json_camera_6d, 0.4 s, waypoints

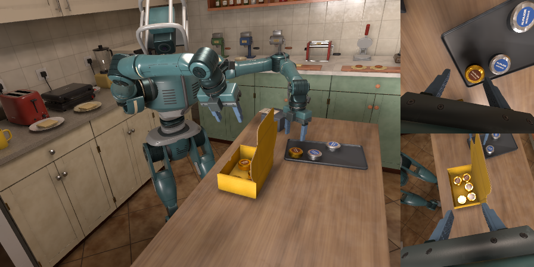R 88 -49 799, 38 60 71, 86 5 -50, 60. L 406 4 1126, 8 88 46, 52 36 -78, 71. Base. Camera 1512, -10 -89 -45
{"right": {"position": [0.088, -0.049, 0.799], "rotation": [0.334, -0.800, 0.498, 0.864, 0.048, -0.501], "gripper": 0.060}, "left": {"position": [0.406, 0.004, 1.126], "rotation": [0.850, -0.301, 0.433, 0.521, 0.355, -0.776], "gripper": 0.071}, "base": [0.000, 0.000, 0.000]}

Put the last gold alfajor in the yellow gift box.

{"right": {"position": [0.088, -0.049, 0.799], "rotation": [0.336, -0.802, 0.494, 0.863, 0.051, -0.503], "gripper": 0.060}, "left": {"position": [0.408, 0.036, 1.107], "rotation": [0.851, -0.303, 0.430, 0.519, 0.351, -0.779], "gripper": 0.071}, "base": [0.000, 0.000, 0.000]}
